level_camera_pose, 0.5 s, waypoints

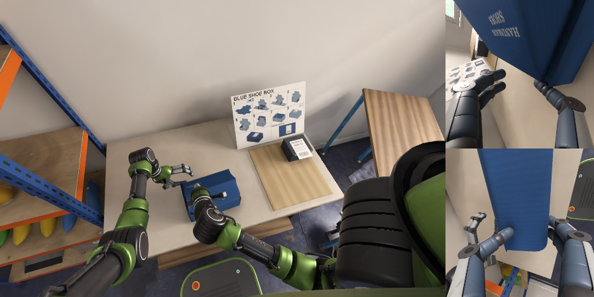R -85 765 278, -12 93 34, 30 36 -88, 53, tips 0 -18 140, 12 52 150, -12 52 150. L -164 862 419, 80 58 15, -50 79 -36, 46, tips 0 32 146, 12 -31 147, -12 -31 146. Base. Head -16 56. Camera 972, 0 83 56, 100 0 0
R479691320488593534530536412053t500500500i500500500m500500500 L459715355580558515450579464046t500500500i500500500m500500500 B500500500 E500500

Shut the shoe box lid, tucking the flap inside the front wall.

R482686320493598520528521406048t500488505i500484496m500485496 L459715355580558515451579463046t500499500i500499500m500501500 B500501500 E505502
